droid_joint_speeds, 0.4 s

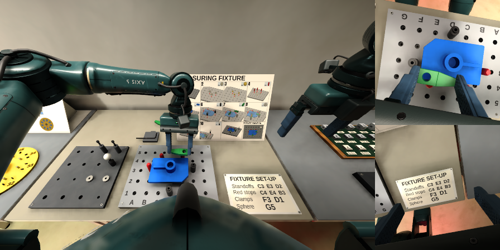R joints 111 75 -86 125 -71 106 -127, 332 -306 242, 0 0 -100, 0 -100 0, 110. L joints 101 17 -102 97 -60 87 71, 353 27 130, -37 4 -93, 8 100 1, 55. Torso joints 396. Base. Head 0 44. Camera 111 0 478, 72 0 -69, 0 -100 0

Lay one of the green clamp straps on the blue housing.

[0.00, 0.00, 0.00, 0.00, 0.00, 0.00, 0.00, 0.00, -0.16, -0.15, -0.10, -0.01, -0.13, -0.27, 0.27, 0.59, 0.000, 0.000, 0.000, 0.000, 0.00, 0.00]
